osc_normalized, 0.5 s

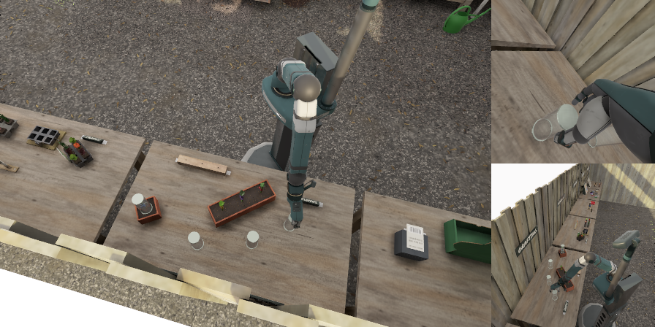R 313 532 137, 0 0 -100, 45 89 0, 44, tips 15 6 125, 16 86 125, 6 44 74. Base. Camera 703 731 1376, -24 -39 -89, -88 48 2

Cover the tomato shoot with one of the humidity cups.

[-0.001, -0.001, -0.071, 0.000, 0.000, 0.000, 0.09, 0.000, 0.006, 0.000, 0.000, 0.006, 0.000, 0.000, 0.000, 0.000, 0.000, 0.000, 0.000]
